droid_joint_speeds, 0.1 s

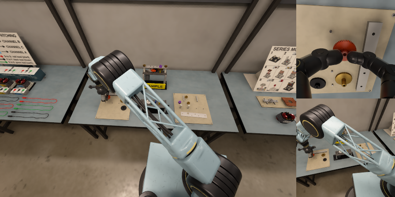R joints -58 62 -7 72 4 44 45, 559 672 928, 7 1 -100, 99 12 7, 6, tips 0 -17 158, 30 113 166, 0 12 160, -30 114 166. Torso joints 651. Base. Camera 10 217 1791, 56 10 -82, 17 -98 0

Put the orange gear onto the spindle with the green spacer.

[0.11, -0.42, 0.01, 0.65, -0.02, -0.24, -0.14, 1.00, 0.000, 0.000, 0.000, 0.000, -0.021, 0.015, 0.000, 0.000, 0.000, 0.000, -0.025, 0.019, 0.000, 0.000, 0.000, 0.00]
